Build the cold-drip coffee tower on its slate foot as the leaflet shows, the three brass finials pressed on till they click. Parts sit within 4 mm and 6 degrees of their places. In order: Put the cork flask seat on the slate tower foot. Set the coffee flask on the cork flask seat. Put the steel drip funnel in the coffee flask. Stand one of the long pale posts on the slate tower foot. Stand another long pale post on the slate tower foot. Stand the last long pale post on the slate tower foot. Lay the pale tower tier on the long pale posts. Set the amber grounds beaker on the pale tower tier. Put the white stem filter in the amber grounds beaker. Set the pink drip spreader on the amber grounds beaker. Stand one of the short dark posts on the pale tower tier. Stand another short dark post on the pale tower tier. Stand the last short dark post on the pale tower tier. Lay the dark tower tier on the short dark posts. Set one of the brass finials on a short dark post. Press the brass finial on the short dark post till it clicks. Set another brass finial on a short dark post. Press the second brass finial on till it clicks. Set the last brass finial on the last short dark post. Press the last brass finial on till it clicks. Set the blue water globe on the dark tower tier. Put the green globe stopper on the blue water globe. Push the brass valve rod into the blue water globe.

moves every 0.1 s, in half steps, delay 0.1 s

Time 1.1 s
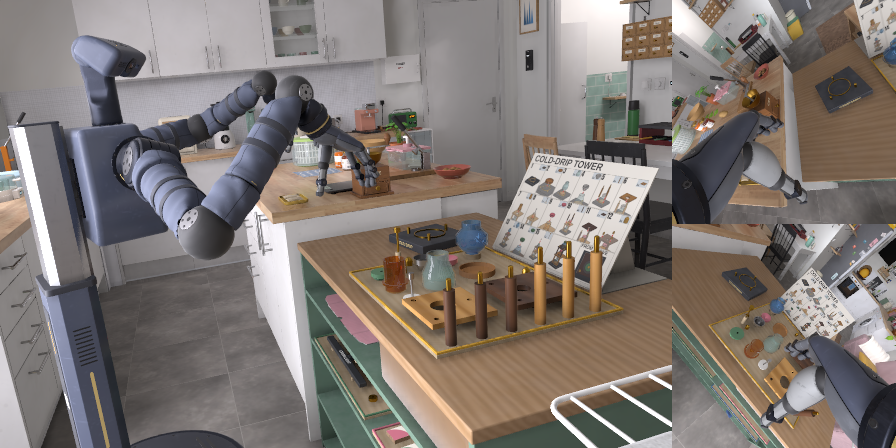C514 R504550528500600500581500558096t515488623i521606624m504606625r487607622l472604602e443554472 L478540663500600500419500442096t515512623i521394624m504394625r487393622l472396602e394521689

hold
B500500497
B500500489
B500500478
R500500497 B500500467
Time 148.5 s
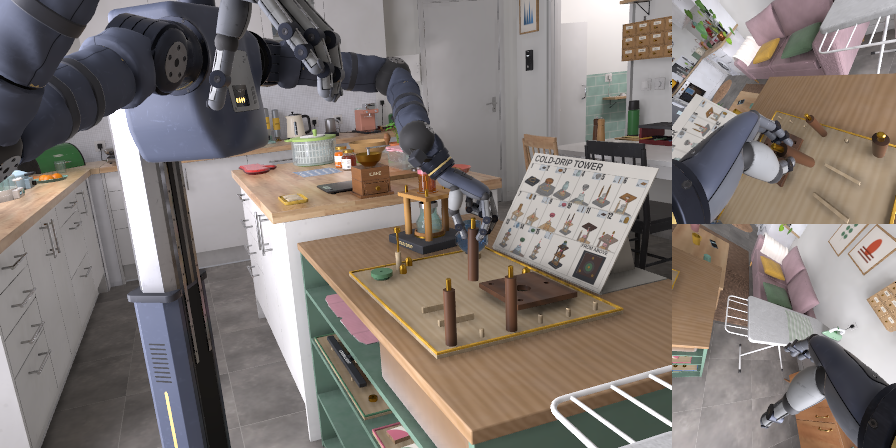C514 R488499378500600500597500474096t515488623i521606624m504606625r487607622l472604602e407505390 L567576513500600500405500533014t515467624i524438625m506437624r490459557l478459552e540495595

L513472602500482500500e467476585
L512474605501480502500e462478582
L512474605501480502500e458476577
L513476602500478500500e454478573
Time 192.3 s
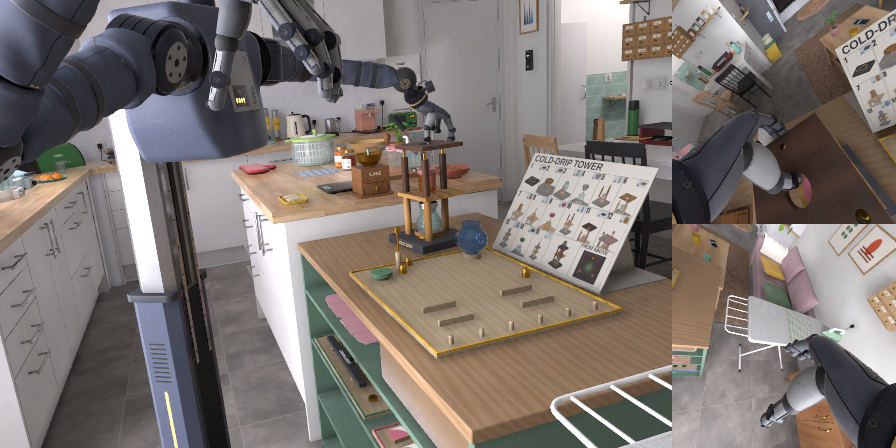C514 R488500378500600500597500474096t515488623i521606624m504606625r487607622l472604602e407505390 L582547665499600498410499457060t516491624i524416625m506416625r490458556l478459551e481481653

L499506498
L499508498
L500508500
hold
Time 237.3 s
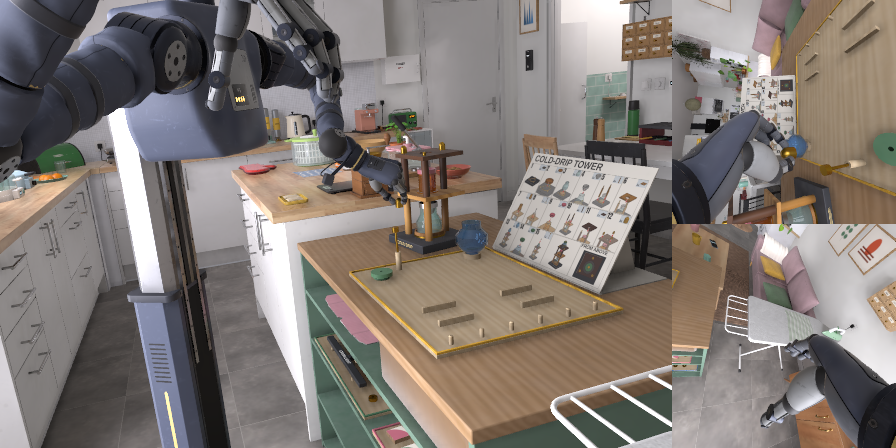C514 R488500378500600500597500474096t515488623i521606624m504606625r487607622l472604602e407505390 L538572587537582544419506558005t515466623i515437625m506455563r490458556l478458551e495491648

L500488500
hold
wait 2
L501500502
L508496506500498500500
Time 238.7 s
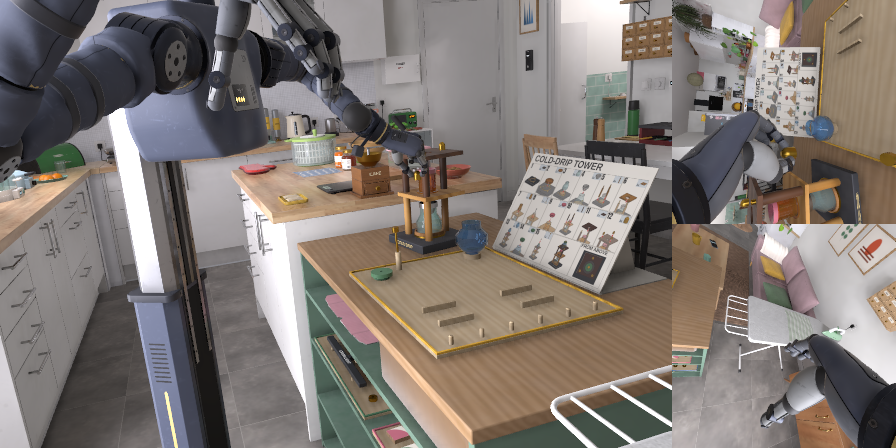C514 R488500378500600500597500474096t515488623i521606624m504606625r487607622l472604602e407505390 L555557604527582551409505541005t515466623i515437625m506455563r490458556l478458551e484482653

L556410591499464498500e468502506
L541412589500466500500e474508503
L527414579500470500500e483510501
L518418571502472499500e487512500
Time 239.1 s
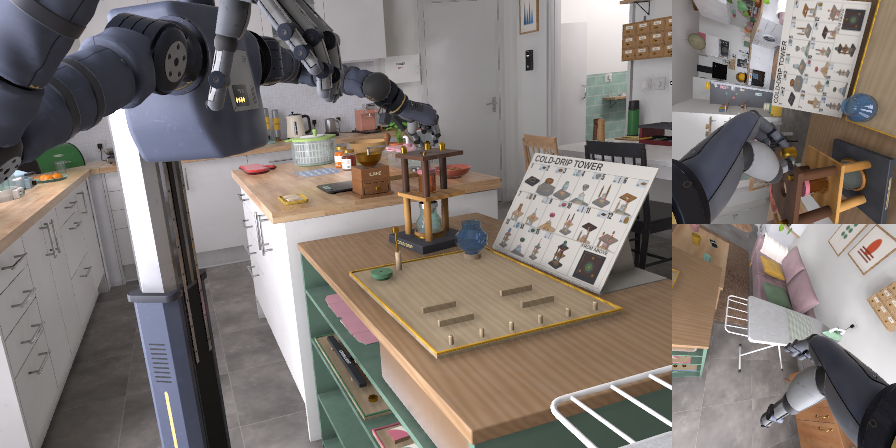C514 R488500378500600500597500474096t515488623i521606624m504606625r487607622l472604602e407505390 L565539623515582556402505518005t515466623i515437625m506455563r490458556l478458551e476482654

L509426560502474499500e494512500
L501436551500480500500e494514500
L496446542501486502500e494514500
L496458532503490500500e499514498
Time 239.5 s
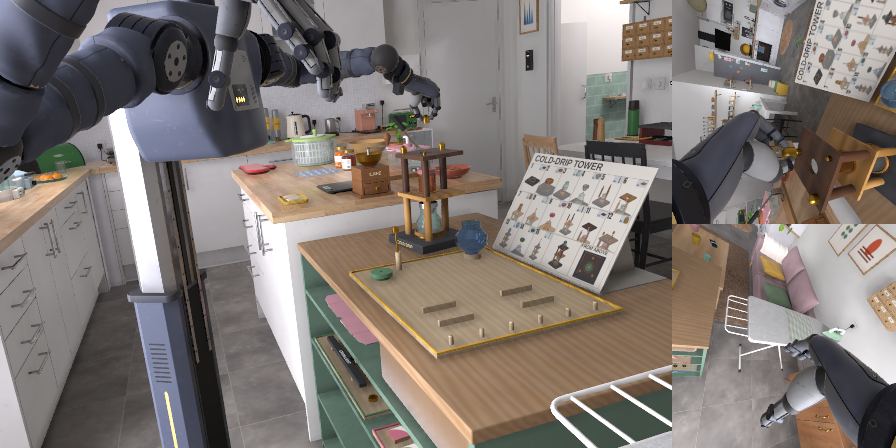C514 R488500378500600500597500474096t515488623i521606624m504606625r487607622l472604602e407505390 L567523637504582557400505499005t515466623i515437625m506455563r490458556l478458551e474485654

L497470521502492499500
L496482511
hold
hold
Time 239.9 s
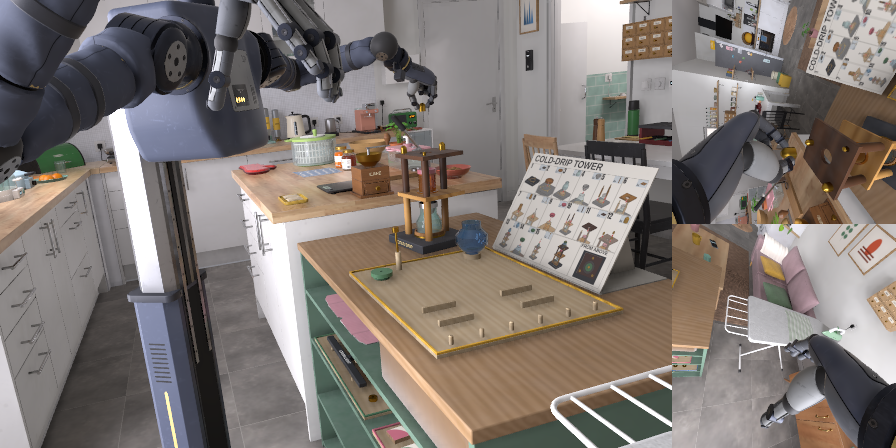C514 R488500378500600500597500474096t515488623i521606624m504606625r487607622l472604602e407505390 L566516642501582557400505494005t515466623i515437625m506455563r490458556l478458551e473487654

L500500500
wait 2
L500506500
L500516500
L500534500
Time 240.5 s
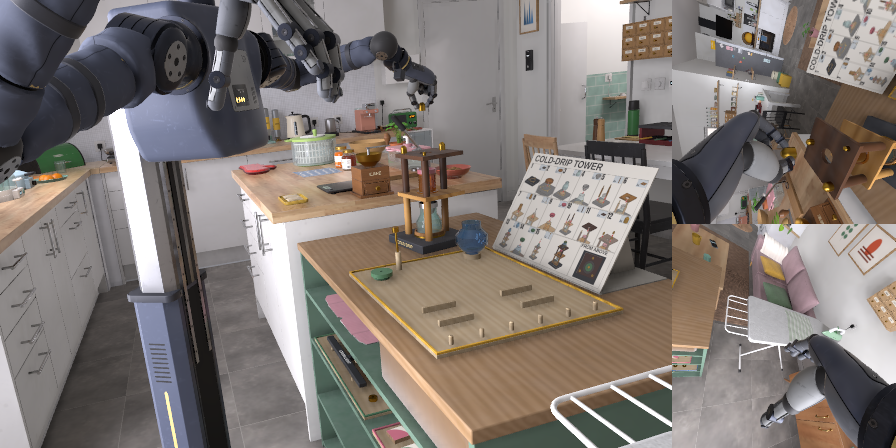C514 R488500378500600500597500474096t515488623i521606624m504606625r487607622l472604602e407505390 L566517642501582558400505494005t515466623i515437625m506455563r490458556l478458551e473487654

L500552500
L500568500
L500580500
L500578500
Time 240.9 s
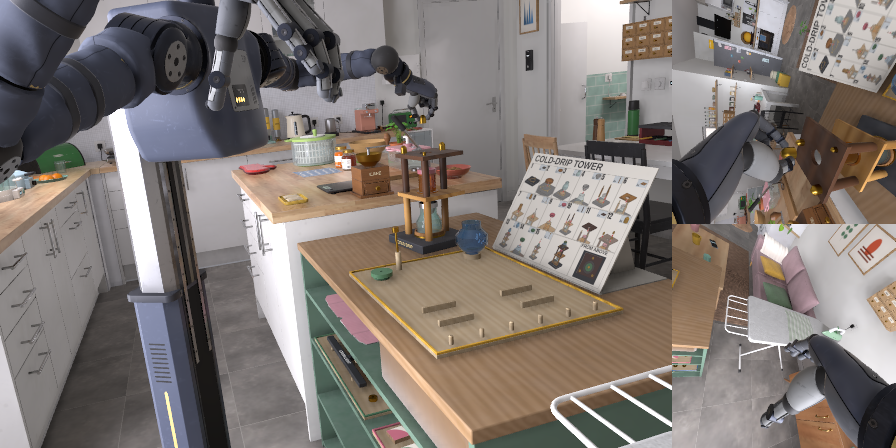C514 R488500378500600500597500474096t515488623i521606624m504606625r487607622l472604602e407505390 L566527642501582558400505494005t515466623i515437625m506455563r490458556l478458551e472487655

L499566498
L499546498e506506498
L499530498e504506499
L500514500
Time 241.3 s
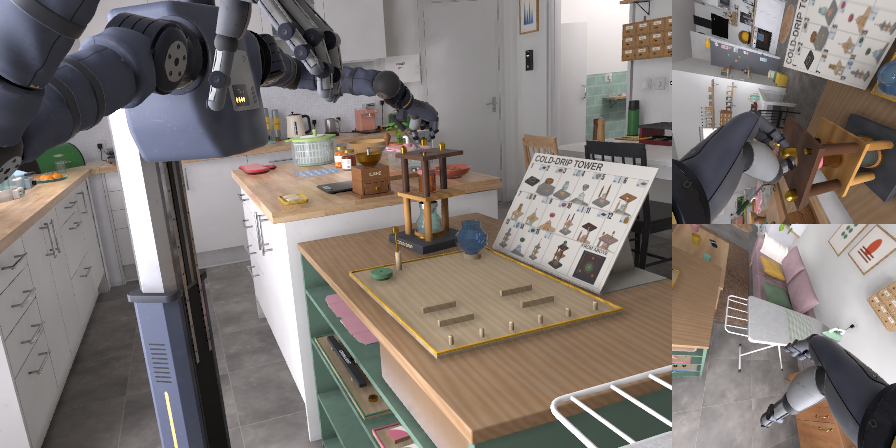C514 R488500378500600500597500474096t515488623i521606624m504606625r487607622l472604602e407505390 L566542642501582558400505494005t515466623i515437625m506455563r490458556l478458551e474486654

hold
hold
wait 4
L500506500497500505500
L501510502494500508500
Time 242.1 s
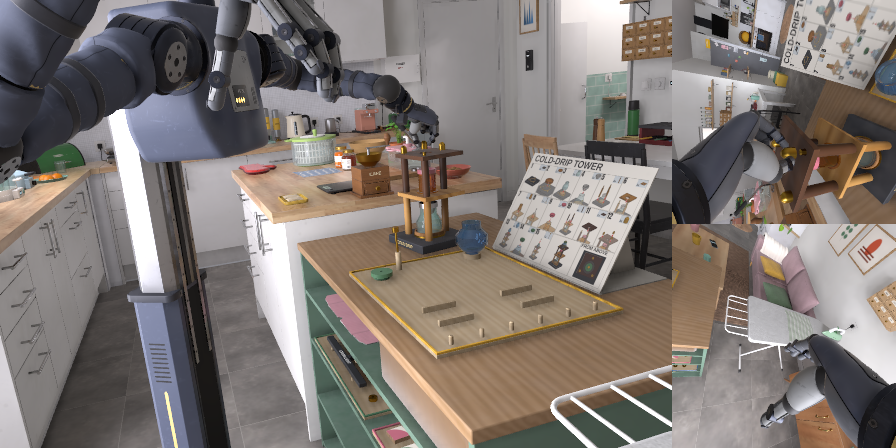C514 R488500378500600500597500474096t515488623i521606624m504606625r487607622l472604602e407505390 L566544642501582558400505494005t515466623i515437625m506455563r490458556l478458551e474486654

L501510502
L500510500
L498510501
L498508501
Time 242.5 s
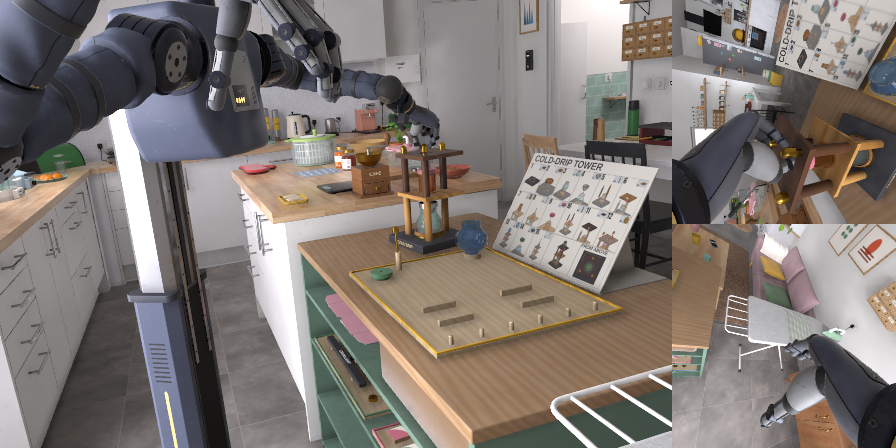C514 R488500378500600500597500474096t515488623i521606624m504606625r487607622l472604602e407505390 L566546642498583555400502494005t515466623i515437625m506455563r490458556l478458551e475486654

L500508500t500490497i502511497r500499500
L500510500
L500508500
L500506500
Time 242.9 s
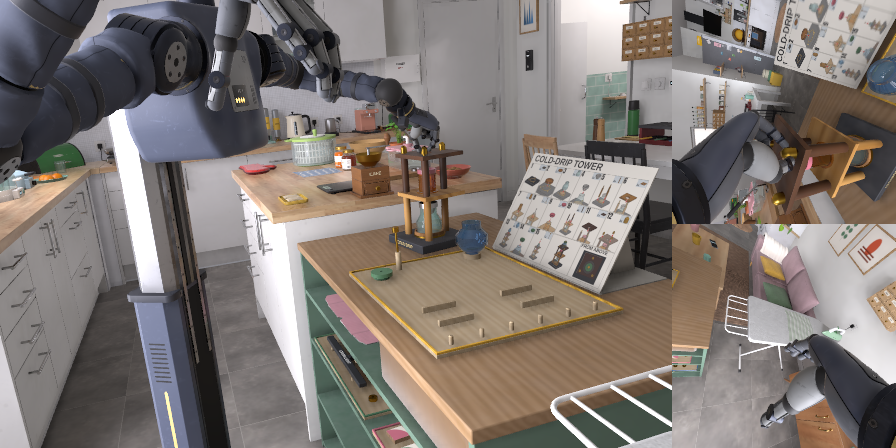C514 R488500378500600500597500474096t515488623i521606624m504606625r487607622l472604602e407505390 L566548642498583555400502494005t515466623i516437625m506455562r490457556l478458551e476486654

hold
hold
hold
Lt501492498i501508498
Lt500497499i500503499
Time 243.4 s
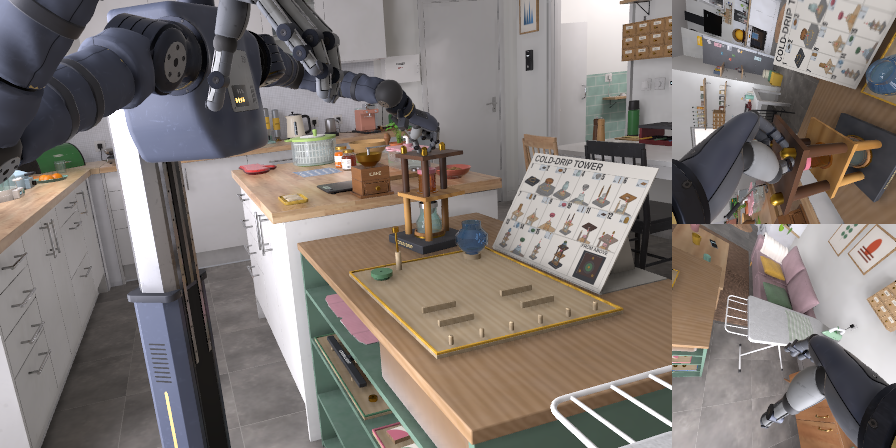C514 R488500378500600500597500474096t515488623i521606624m504606625r487607622l472604602e407505390 L566548642498583555400502494005t514466623i516437625m506455562r490457556l478458551e476486654

L498500501t500501500i500499500
L500498503498500501500t500502500i500498500
L501490504487500498500t500502500i500498500
L500480506475502492500
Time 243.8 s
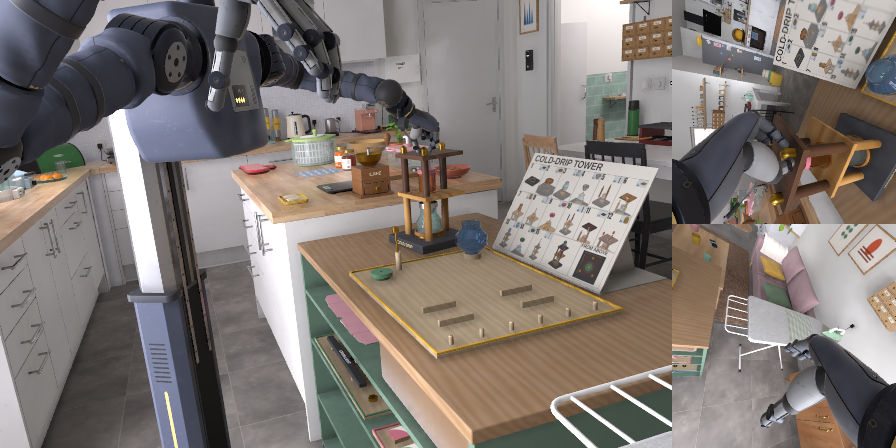C514 R488500378500600500597500474096t515488623i521606624m504606625r487607622l472604602e407505390 L566548642498583555400502494008t514468624i515436625m506455562r490457556l478458551e476486654

L497476505471504490500
L497480505470504489500t500501500i500501500m500500501
L498488504468502490500t501503500i500500501m500501505r500502504l500501501e456520501
L500496506468502490500i500499500m500501506r500501504l501502505e462522498
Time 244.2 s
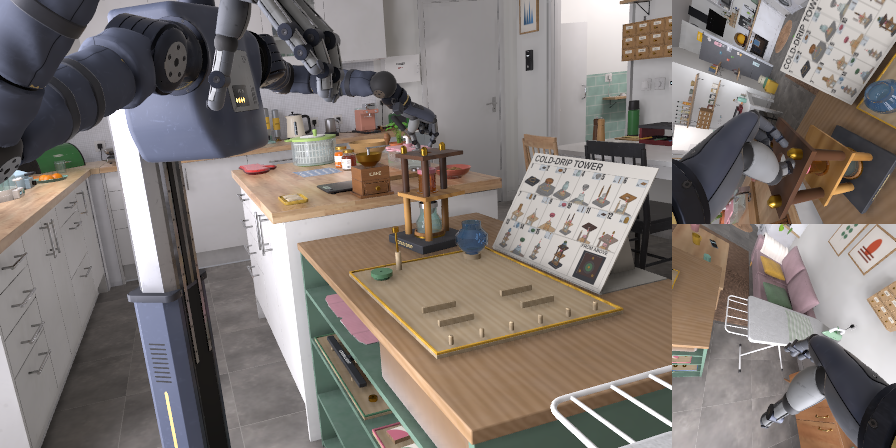C514 R488499378500600500597500474096t515488623i521606624m504606625r487607622l472604602e407505390 L566544642505593537400507495010t514469624i515435625m506455563r490457556l478458551e466489655

L500500506471504490500t501503501m500501507r500502507l500502504
L500500506471504490500m500500504l501502506
L497500505468502490500m500499503r500501505
L497500505471502490500m500500502r500500502l501500504
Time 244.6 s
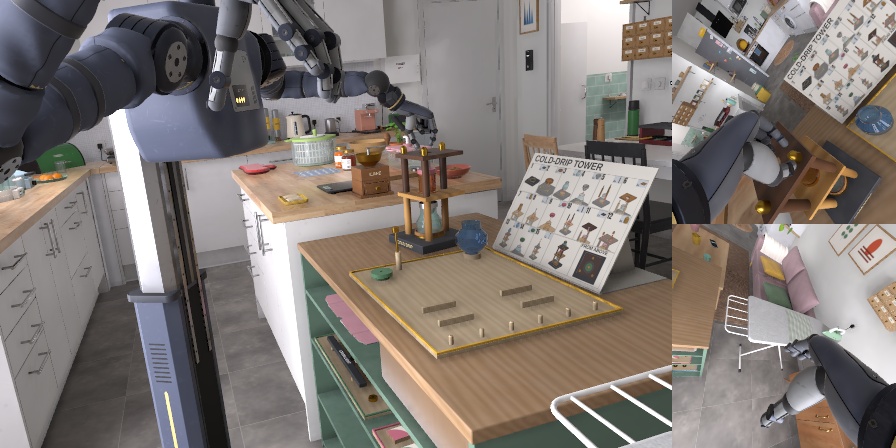C514 R488500378500600500597500474096t515488623i521606624m504606625r487607622l472604602e407505390 L566544642512598515401513495013t515473624i515434625m507456570r490460563l478460556e459492655

L498498504482502494500m500500502r500500502l500500502
Lm500500502l500500501
Lm500500502
hold
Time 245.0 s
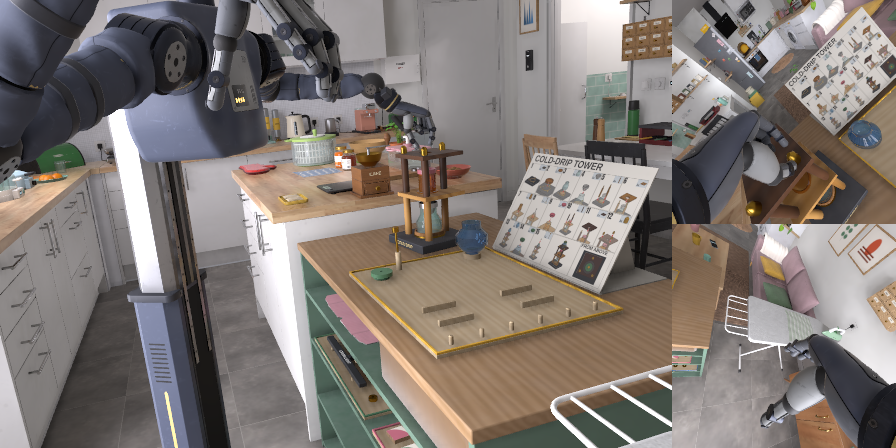C514 R488499378500600500597500474096t515488623i521606624m504606625r487607622l472604602e407505390 L566544643517599501402517494014t515473625i515434625m507456572r490460566l478461559e455493654

Lt500495500i499502501
Lt501494500i500503501
Lt500494500i500504500
Lt500495500i501507500
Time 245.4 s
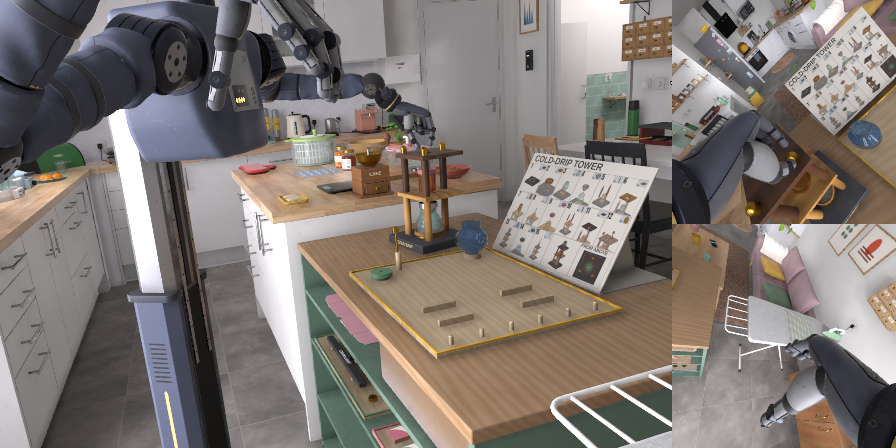C514 R488500378500600500597500474096t515488623i521606624m504606625r487607622l472604602e407505390 L566544642517599501402517494009t515470625i515435626m507456574r490460566l478461559e455493654

Lt500495500i501507500
Lt500495500i501506500
Lt500495500i501507500
Lt500495500i501506500
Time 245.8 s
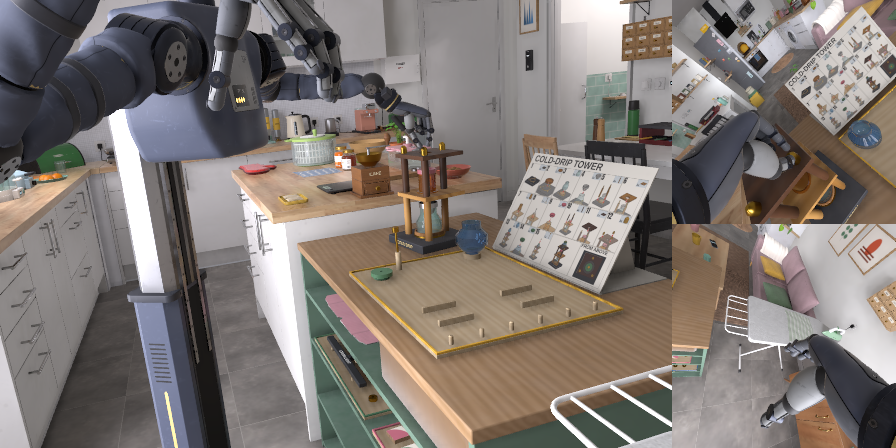C514 R488500378500600500597500474096t515488623i521606624m504606625r487607622l472604602e407505390 L566544642517599501402517494000t515464625i516442626m507456574r490460566l478461559e455493654

L500502500t500495500i501506499
L500508500t500491497i501510496r500500499
L500516500i501509497m500500498r500500498l501500499
L498520501t500492497i501509497m500500497r500500497l501499498
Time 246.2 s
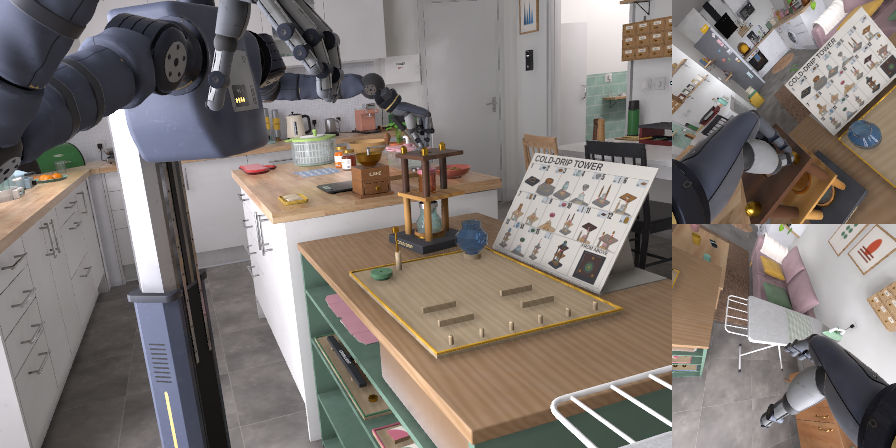C514 R488500378500600500597500474096t515488623i521606624m504606625r487607622l472604602e407505390 L566544642517599501402517494000t515460625i517447626m507456574r490460566l478461559e455493654

L500524503
L500528506r500499498l500500498
L500532506l500500499e499510498
Le499510498
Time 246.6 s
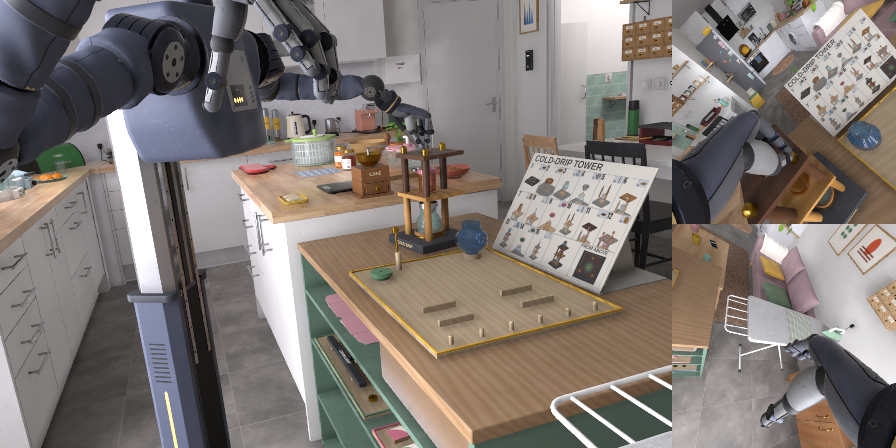C514 R487500377500600500597500474096t515488623i521606624m504606625r487607622l472604602e407505390 L566545642518598501402518494000t514459624i516447626m507456571r490460563l479460557e456493654

Lt502493498
hold
hold
L499516508t502495498i501508497r500500501
L499502508t502503500i500499499m500500501r500500502l500500501
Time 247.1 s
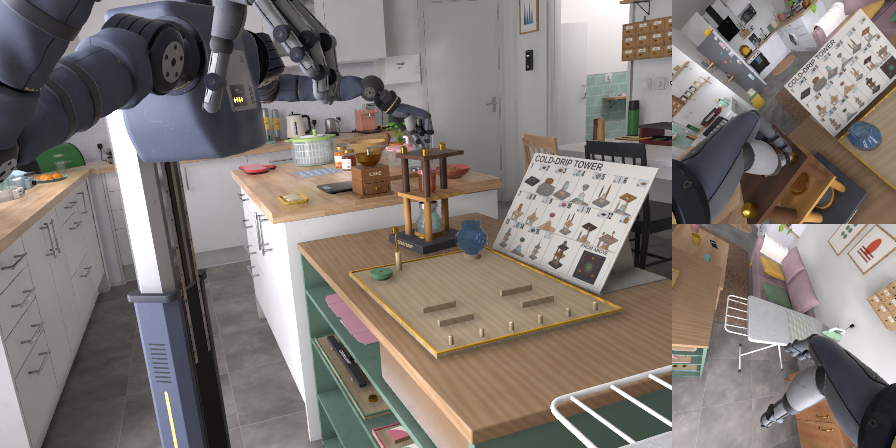C514 R487500377500600500597500474096t515488623i521606624m504606625r487607622l472604602e407505390 L566545641519598502402519494000t513458624i516447626m507456571r490459562l479460557e456494654

L502500509t502512500i499489500m500500503r500501503l500500502
L501500504t501515500i498484500r500500502l500501502
L498498501t500514500i498485500r500500502l500500502
L499494498i500493499r500500501
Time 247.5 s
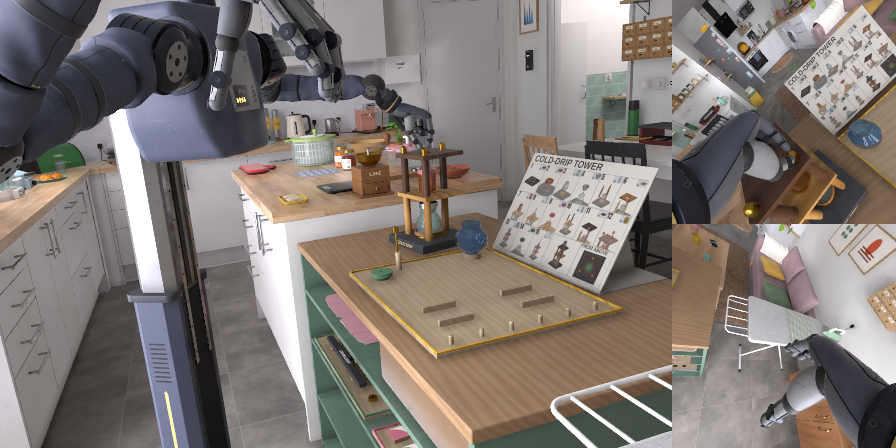C514 R488499378500600500597500474096t515488623i521606624m504606625r487607622l472604602e407505390 L566545643516599501402517494005t515468624i516439626m507456573r490460565l478461558e455494654

L499486498t500502500i500499500
L502478499l501500500
L500466500
L500456500
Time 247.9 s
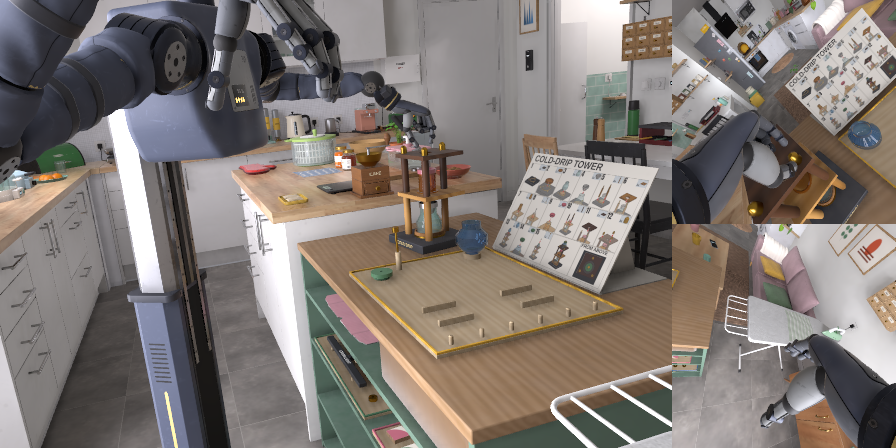C514 R488499378500600500597500474096t515488623i521606624m504606625r487607622l472604602e407505390 L566542642517599501402517494016t515475624i515432625m507456574r490460566l478460560e455493654

L500460500
L500472500
L500486500
hold
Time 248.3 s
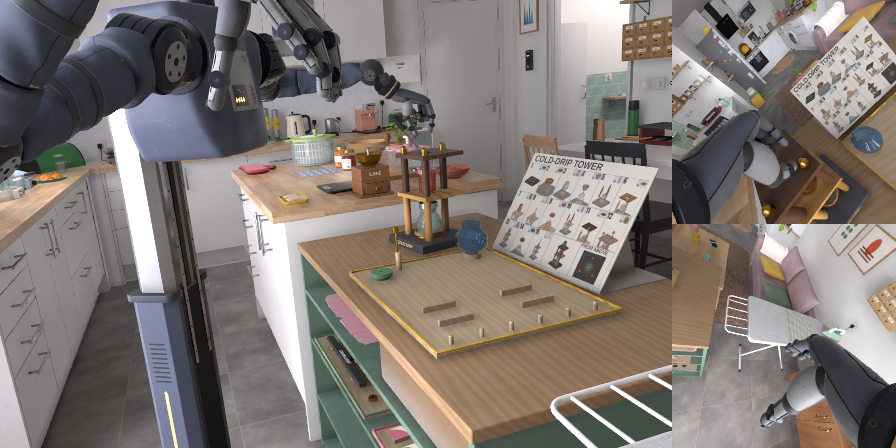C514 R488499378500600500597500474096t515488623i521606624m504606625r487607622l472604602e407505390 L566534642517599501402517494015t515474624i515432625m507456574r490460566l479461559e455492654

hold
hold
hold
Lt500504501i500494501m499501504
Lt500515502i501483502m498495523
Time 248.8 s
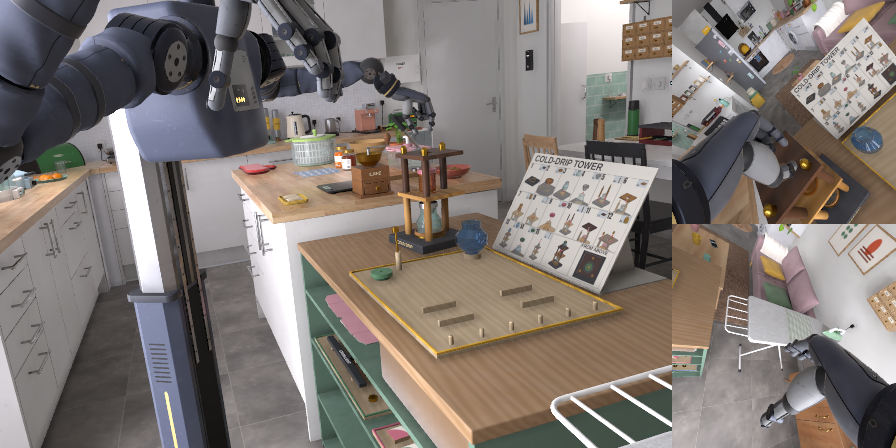C514 R488499378500600500597500474096t515488623i521606624m504606625r487607622l472604602e407505390 L566533642517599501402517494015t515474624i515432625m507456574r490460566l479461559e455492654

Lt500527501i504472501m497472544
Lt500531499i508470498m501448544
Lt500524497i506480497m503448527
Li504490497m501463507
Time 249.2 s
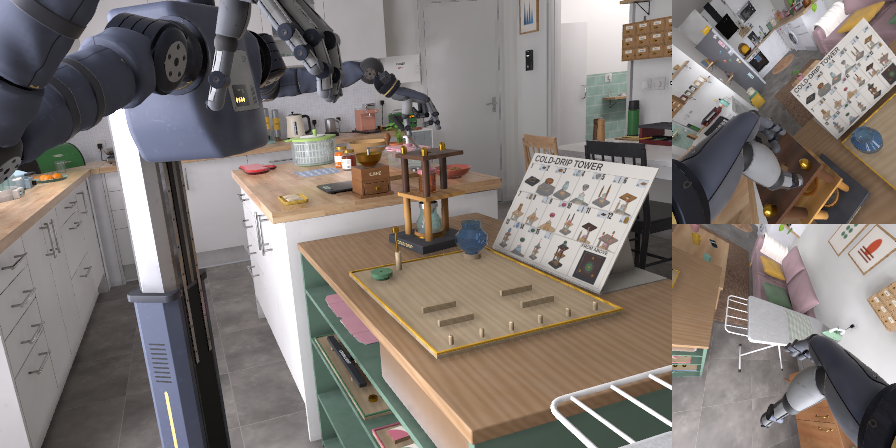C514 R488500378500600500597500474096t515488623i521606624m504606625r487607622l472604602e407505390 L566533642517599501402517494066t515499626i519404627m505432618r490460566l479461559e455492654

Lm500483500
hold
L500498500t500497501i501502500m500505500
L502490499t500489501i501510500m500512500e502508499
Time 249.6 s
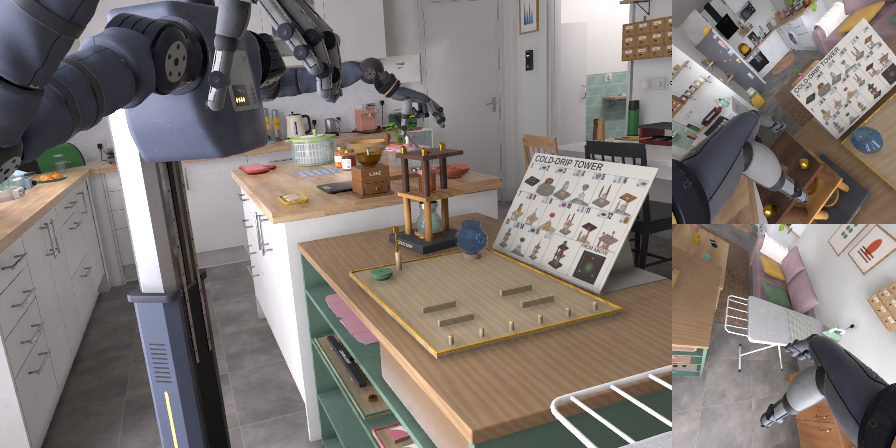C514 R488500378500600500597500474096t515488623i521606624m504606625r487607622l472604602e407505390 L566533642517599501402517494096t515512623i523398626m506394625r490460566l479461559e455492654

L505484493m500512500
L515494477t500488500m500512500
L525514461500498500500t500491500i500505499m500505500
L534542450500494503500t500494500i500503500m500505500
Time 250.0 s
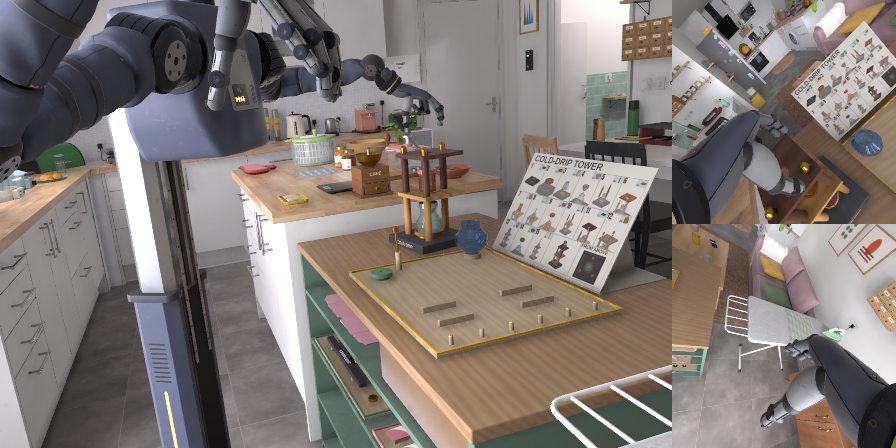C514 R488499378500600500597500474096t515488623i521606624m504606625r487607622l472604602e407505390 L567532640517599501402517494077t515500624i524408626m506408625r490460566l479461559e457493654

L537564445500492506500t500496500i500504500
L537574445498492507500t500494500m500504500r500500499
L537578448498490507500t500499500m500501500r500501500
L534580448499490508500r500500501
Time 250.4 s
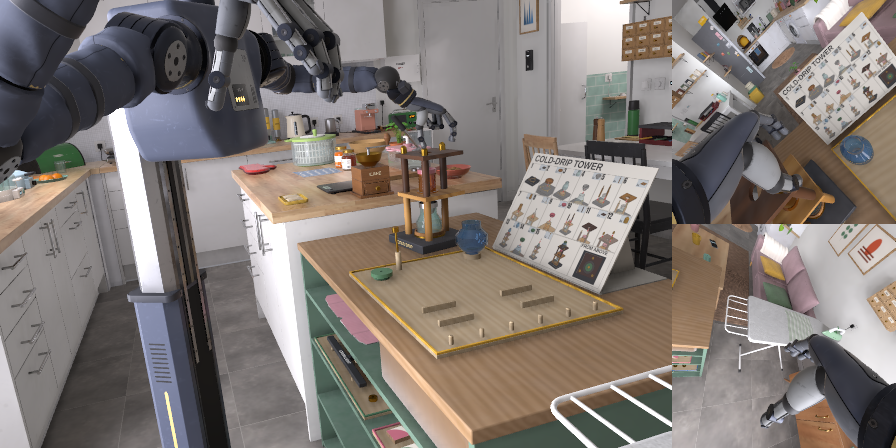C514 R488500378500600500597500474096t515488623i521606624m504606625r487607622l472604602e407505390 L575544629513599501401513489065t515493624i524413626m506413625r490460566l479461559e470488655

L534582448499490508500r500500501
L536582449498488510500e605478466
Re500502500 L536584449498488510500e600498460
L532584452498490507500e590512455
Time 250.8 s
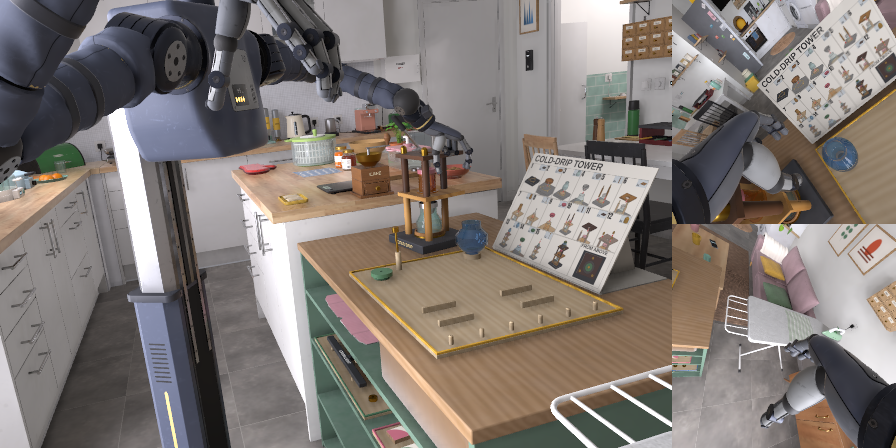C514 R488500378500600500597500474096t515488623i521606624m504606625r487607622l472604602e407505390 L583562618506600501402506481065t515493624i524413626m506413625r490460566l479461559e492482650

L527590454498492507500e587518451
L523574465498494504500
L516558476
L508542485500498500500
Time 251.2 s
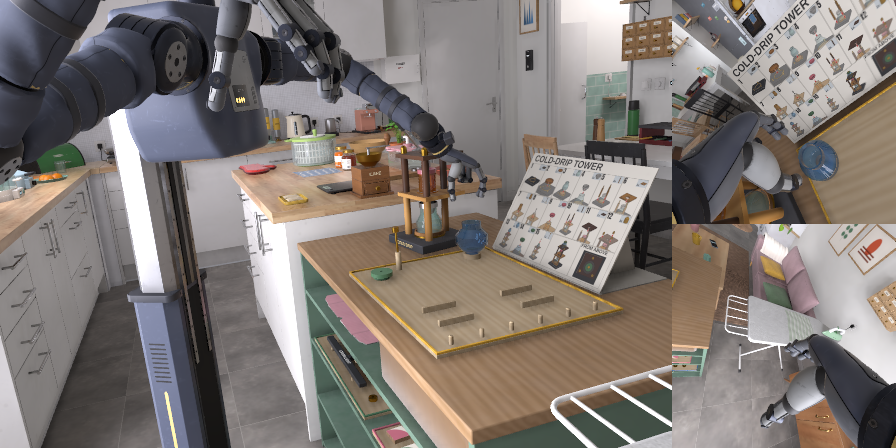C514 R488500378500600500597500474096t515488623i521606624m504606625r487607622l472604602e407505390 L589579609500600500403500475065t515493624i524413626m506413625r490460566l479461559e510485640

L503526495
L500512500
hold
hold
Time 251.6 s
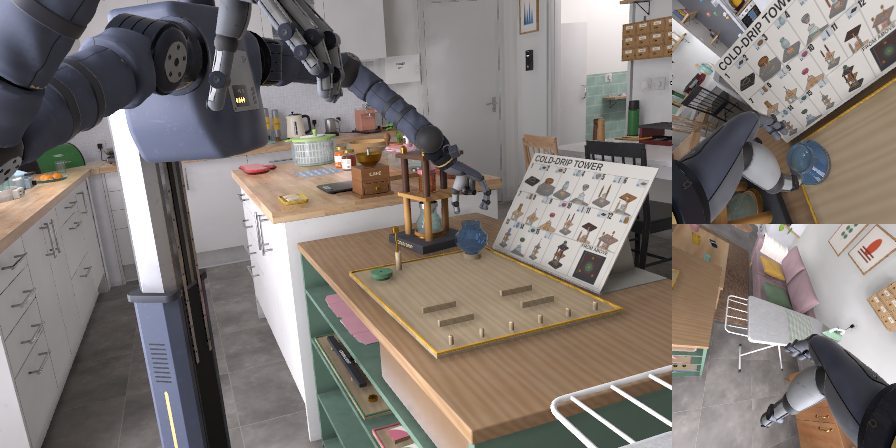C514 R488500378500600500597500474096t515488623i521606624m504606625r487607622l472604602e407505390 L590586607500600500403500474065t515493624i524413626m506413625r490460566l479461559e514488637

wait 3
L500500500
hold
hold
L500506500
L500512500
L500524500
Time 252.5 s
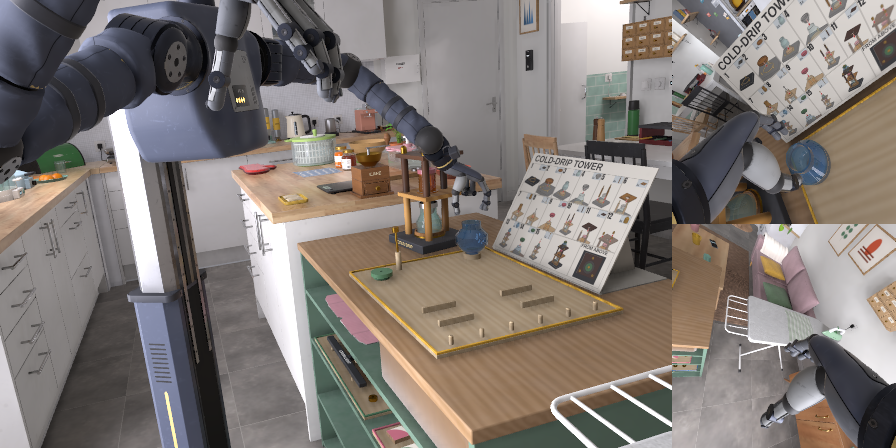C514 R488500378500600500597500474096t515488623i521606624m504606625r487607622l472604602e407505390 L590587607500600500403500474065t515493624i524413626m506413625r490460566l479461559e514488636

L500534500
L500536500
L500534500
L500526500
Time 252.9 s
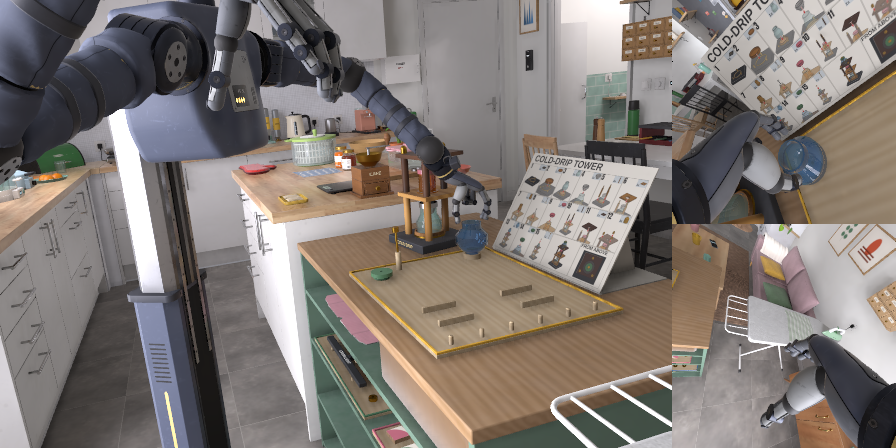C514 R488500378500600500597500474096t515488623i521606624m504606625r487607622l472604602e407505390 L590594607500600500403500474065t515493624i524413626m506413625r490460566l479461559e516491634

L500518500
hold
hold
hold
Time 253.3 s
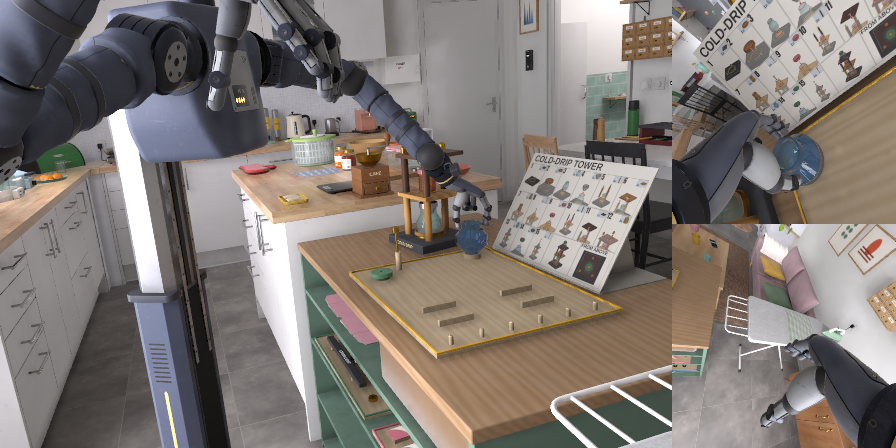C514 R488500378500600500597500474096t515488623i521606624m504606625r487607622l472604602e407505390 L590597607500600500403500474065t515493624i524413626m506413625r490460566l479461559e517494633

hold
hold
L498500501
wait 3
Lt500495500i500504500m500505500
hold
Lt500495500i500504500m500505500
Lt500496500i500505500m500505500
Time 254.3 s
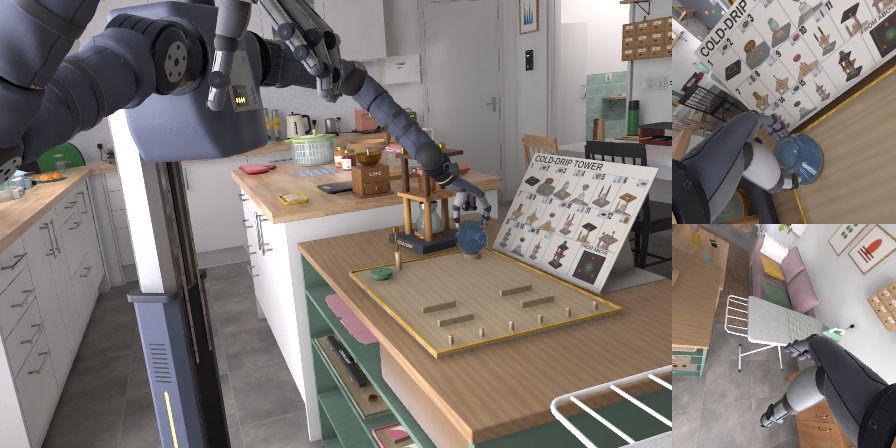C514 R488500378500600500597500474096t515488623i521606624m504606625r487607622l472604602e407505390 L590597607500600500403500474058t515490624i524416626m506417625r490460566l479461559e517494633

Lt500496500i500505500m500505500
Lt500496500i500505500m500505500
Lt500496500i500505500m500505500
Lt500501500i500506500m500501500
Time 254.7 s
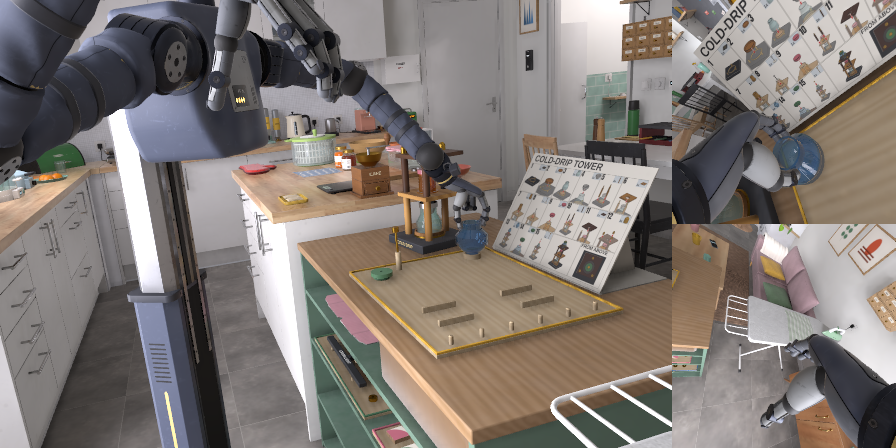C514 R488500378500600500597500474096t515488623i521606624m504606625r487607622l472604602e407505390 L590597607500600500403500474049t515486624i524422626m506422626r490460566l479461559e517494633

Lt500496499i500502499m500502499r500500499
Lt501487498i499505499m500505498r500500497l500500498
Lt502478496i499507498m500509497
Lt502477496i499510498m500510497r500500497l500500497
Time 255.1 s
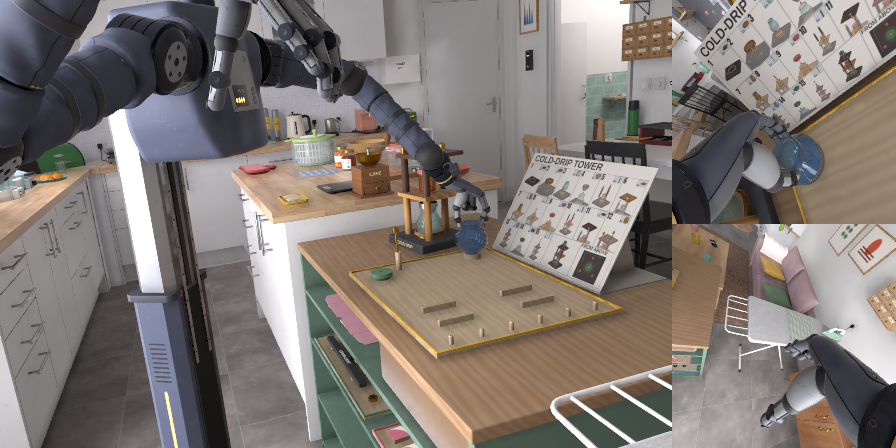C514 R488500378500600500597500474096t515488623i521606624m504606625r487607622l472604602e407505390 L590597607500600500403500474047t515486624i524423625m506424625r490460565l479461559e517494633

L500492500t501478496i499511498m500511497r500500497
L500482500r500500497l501499498
L500464500r500500497l501499498e496476508
L500444500r500500497l500499498
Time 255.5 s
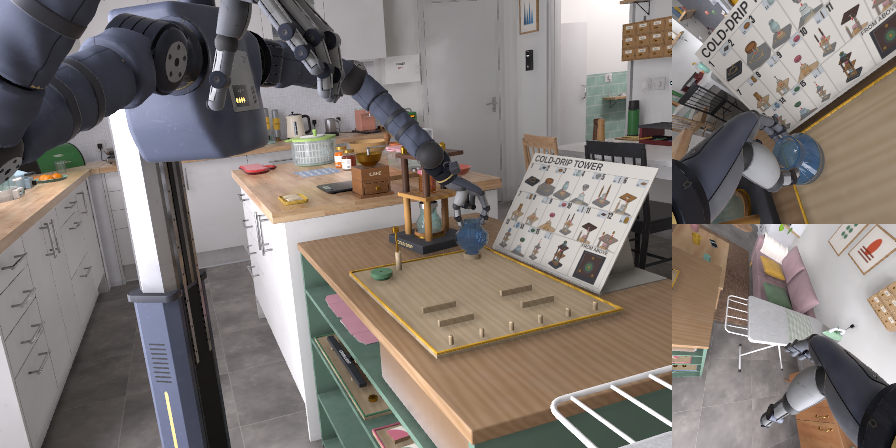C514 R488500378500600500597500474096t515488623i521606624m504606625r487607622l472604602e407505390 L590596607500600500403500474045t515484624i524424625m506424625r490460562l479460556e517493634

L498422501
L498406504r500499497l500500498
L496394508
L495392512501498502500l500499498
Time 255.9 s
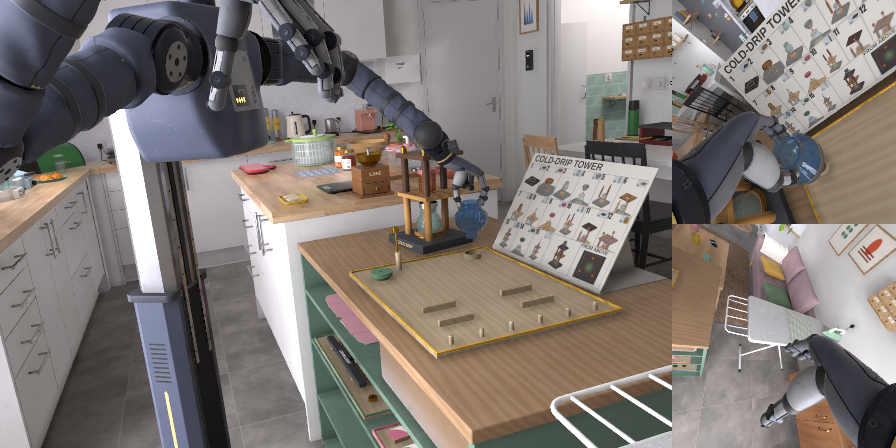C514 R488500378500600500597500474096t515488623i521606624m504606625r487607622l472604602e407505390 L590580607501600500403501474045t515484624i524424625m506424625r490460559l479459553e511485639

L494394518501494502500
L491396523498492501500r499499499l500499499
L487398532498488501500
L487402540500484500500
